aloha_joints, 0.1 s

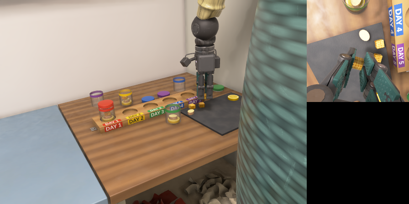R joints 144 9 -8 121 -7 -22 -56, 617 -334 88, 1 0 -100, 78 -62 1, 20. Torso joints 659. Base. Camera 16 326 447, 74 -54 -40, -61 -79 -8
[2.511, 0.156, -0.138, 2.112, -0.125, -0.377, -0.985, 0.18, 0.659, 0.000, 0.000, 0.000]

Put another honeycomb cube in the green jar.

[2.503, 0.078, -0.076, 2.089, -0.053, -0.402, -0.912, 0.17, 0.660, 0.000, 0.000, 0.000]
